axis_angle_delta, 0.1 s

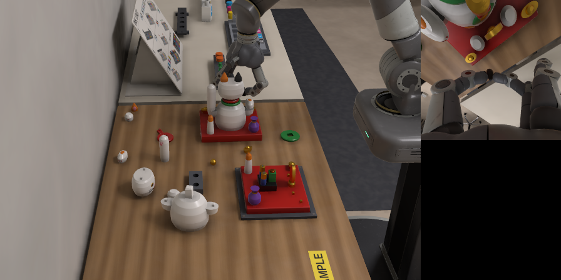R 479 -199 68, 2 -2 -100, 77 -64 3, 9, tips 0 -19 158, 30 103 173, 0 14 160, -30 94 176. Base. Camera 647 1365 904, -3 -84 -54, -100 4 0

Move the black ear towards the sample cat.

position: -5.4 1.3 0.0; rotation: 0.00 0.02 -1.00 20.5; gripper: 0.0; thumb: 0.0 0.4 -0.1; index: 0.0 0.6 -0.4; middle: 0.0 -0.6 -0.3; ring: 0.0 0.0 0.0
base: 0.0 0.0 0.0
